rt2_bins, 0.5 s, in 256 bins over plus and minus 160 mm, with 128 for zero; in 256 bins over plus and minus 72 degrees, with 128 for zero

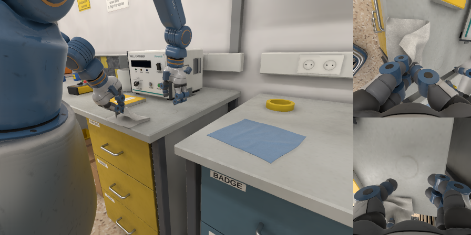R 529 -358 956, 17 12 -98, -78 -58 -21, 53, tips 0 -38 116, 15 37 117, -15 37 117. L 468 -164 944, 45 -32 -83, 63 -54 55, 0, tips 0 4 116, 16 -10 120, -17 -9 120. Camera -198 -318 1135, 93 -7 -35, -9 -100 -4

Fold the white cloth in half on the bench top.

0 64 151 129 143 109 110 179 128 132 128 128 125 128 128 125 128 129 128 128 117 126 120 255 128 128 128 128 128 128 128 128 128
